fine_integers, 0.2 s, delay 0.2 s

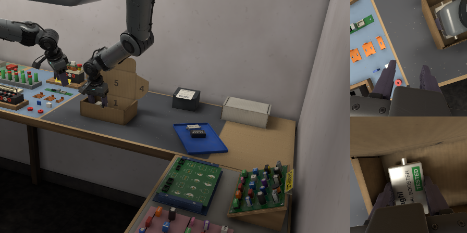R 410 76 35, 22 0 -97, 0 -100 0, 53. L 331 212 160, 37 0 -93, -53 -82 -22, 45. Base. Camera -976 -685 736, 87 25 -42, 31 -95 9
40968,7647,3481,-31210,-58,-3533,5339,33144,21180,16038,-28373,8985,-5523,4518,0,0,0

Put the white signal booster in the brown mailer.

40972,7550,2074,-31214,90,-3543,6842,33178,21175,16045,-28377,8987,-5533,4518,5,-3,0
